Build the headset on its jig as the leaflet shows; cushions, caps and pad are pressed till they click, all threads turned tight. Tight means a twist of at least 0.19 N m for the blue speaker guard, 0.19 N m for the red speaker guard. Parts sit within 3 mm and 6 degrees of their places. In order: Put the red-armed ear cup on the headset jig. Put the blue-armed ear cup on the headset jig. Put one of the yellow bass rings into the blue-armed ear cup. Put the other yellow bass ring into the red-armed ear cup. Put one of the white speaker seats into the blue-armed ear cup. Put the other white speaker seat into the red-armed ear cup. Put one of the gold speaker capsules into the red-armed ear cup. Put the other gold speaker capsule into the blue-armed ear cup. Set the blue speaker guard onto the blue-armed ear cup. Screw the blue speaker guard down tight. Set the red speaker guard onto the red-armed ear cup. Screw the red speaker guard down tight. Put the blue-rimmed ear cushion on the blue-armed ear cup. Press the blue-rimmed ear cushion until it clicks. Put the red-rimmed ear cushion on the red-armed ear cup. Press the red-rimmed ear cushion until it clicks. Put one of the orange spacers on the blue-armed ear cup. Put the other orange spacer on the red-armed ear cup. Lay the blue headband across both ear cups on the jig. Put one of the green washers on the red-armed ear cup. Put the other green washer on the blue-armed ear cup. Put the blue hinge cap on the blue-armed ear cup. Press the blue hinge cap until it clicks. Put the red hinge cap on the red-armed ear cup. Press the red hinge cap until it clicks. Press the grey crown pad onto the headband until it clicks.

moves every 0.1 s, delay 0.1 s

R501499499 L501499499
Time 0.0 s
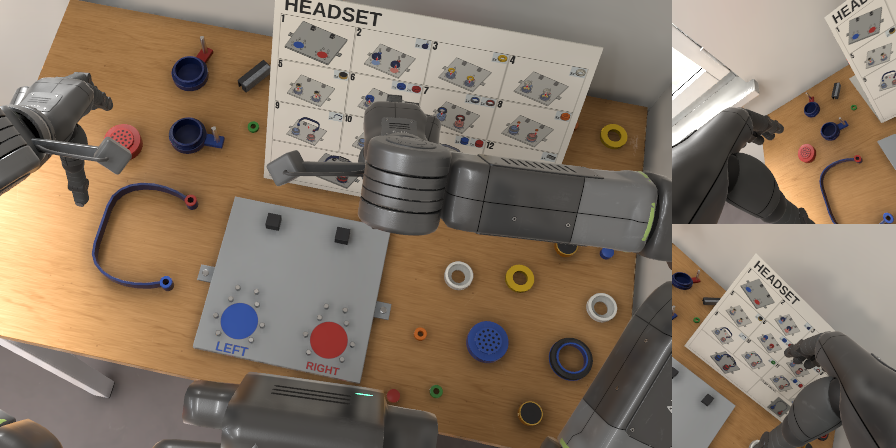C569 R518692343500600500509500600096t515488623i521606624m504606625r487607622l472604602e594657308 L438693351500600500491500400096t515512623i521394624m504394625r487393622l472396602e373682297

R501496498 L501496498
R501489497e499497500 L501489498501500500500e503499503
R501481497501500500500e498491499 L501480497e504494504
R501474497e498485498 L501474497e506489504
R501471498e497481496 L501470497e507484504
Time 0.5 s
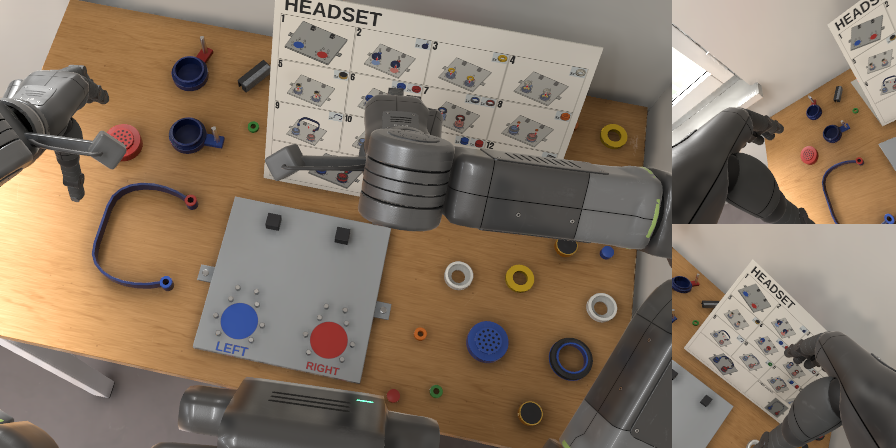C569 R518683343500600501509499600096t515488623i521606624m504606625r487607622l472604602e593653307 L438684350500600501491501400096t515512623i521394624m504394625r487393622l472396602e374679298

R501472499e498480495 L501472499e506482503
R501478500e498482496 L501477500e505484501
R501480500e499482496 L501480500e504484500
R501479500e499481496 L501478500e503482499
R501478499e499481496 L501478499e504483500
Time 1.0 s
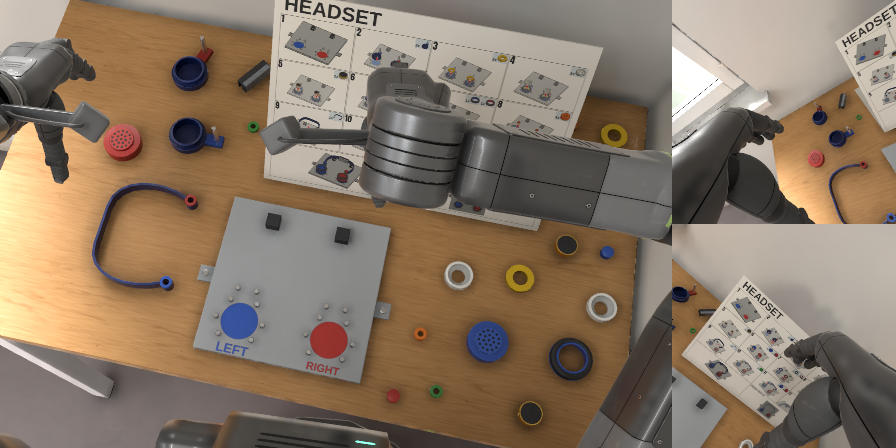C569 R518672343500600500509500600096t515488623i521606624m504606625r487607622l472604602e592643305 L437672350500600500491500400096t515512623i521394624m504394625r487393622l472396602e377670299

R501479499e499481496 L501478499e504484500
R501478499e499481496 L501478500e504484501
R501482499e499484498 L502482500e504487501
R501485500e500485498 L502485499e504488501
R501489500e500488499 L501488499e503491500
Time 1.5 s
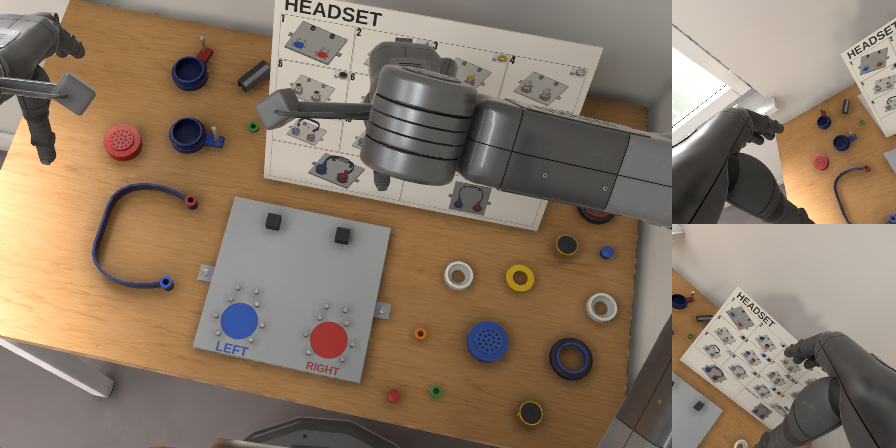C569 R518663343500600500509500600096t515488623i521606624m504606625r487607622l472604602e591634303 L438663350500600501491501400096t515512623i521394624m504394625r487393622l472396602e379663299

R501495500 L501494500499500500500e503499502
hold
hold
hold
hold
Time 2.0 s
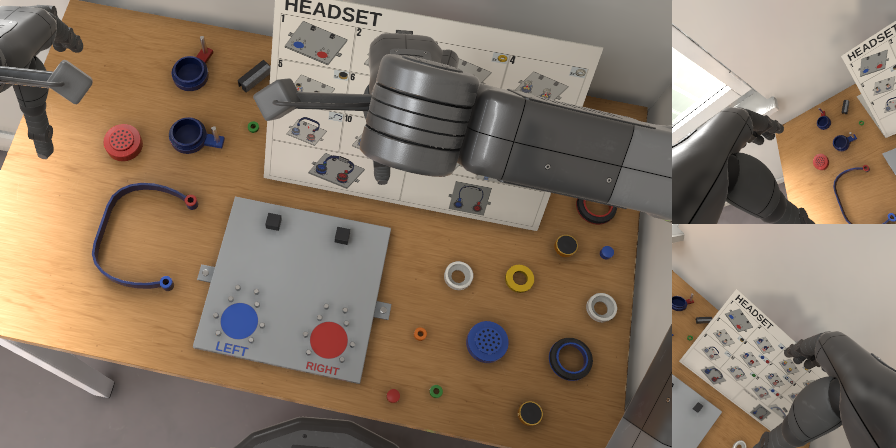C569 R518662344500600500509500600096t515488623i521606624m504606625r487607622l472604602e592633303 L438663351501600499491499400096t515512623i521394624m504394625r487393622l472396602e379662299

hold
L501498498
Li501500500r500511501l500502501
Li502500500m501500500r500542494l502524507
Li502500500m502500500r502564467l506554496
Lr503552448l507562468
